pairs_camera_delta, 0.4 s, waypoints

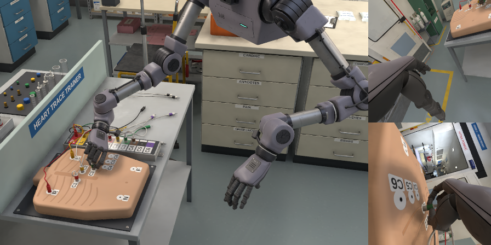R -336 164 1509, -43 90 -5, 42 15 -89, 0, tips 9 39 107, 22 56 110, 5 45 62, -12 44 55, -28 41 50. L 185 219 1291, 1 83 56, 83 -32 46, 96, tips 15 12 123, 26 -105 124, 5 -106 125, -16 -106 122, -40 -102 103. Base. Camera 1044, -1 -83 -56

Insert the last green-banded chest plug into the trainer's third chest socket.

R: position x=-1 y=+0 z=+0 rotation rx=+0.2 ry=-0.2 rz=+0.2 grip=+6 thumb thumb_x=+5 thumb_y=-9 thumb_z=+1 index index_x=+1 index_y=+7 index_z=-1 middle middle_x=+0 middle_y=+0 middle_z=+8 ring ring_x=+0 ring_y=-2 ring_z=+7 little little_x=+1 little_y=-2 little_z=+7 | L: position x=+0 y=+0 z=+0 | base forward=+0 left=+0 turn_left=+0.0
